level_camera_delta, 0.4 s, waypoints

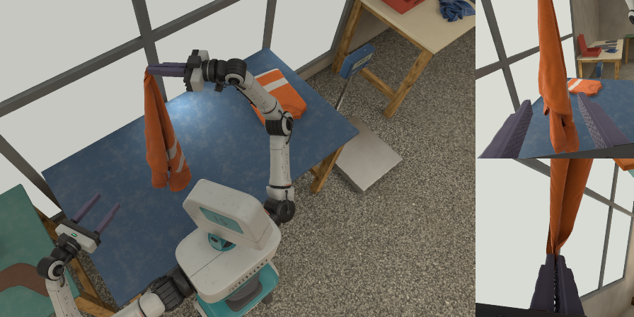R -237 848 787, -98 14 15, -15 -3 -99, 3. L -409 1158 479, 42 18 89, 91 0 -42, 69. Base. Camera 1684, 2 87 49, 100 -3 0

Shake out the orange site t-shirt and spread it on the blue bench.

R537504525495502501498 L495515498498500501500 B500500500
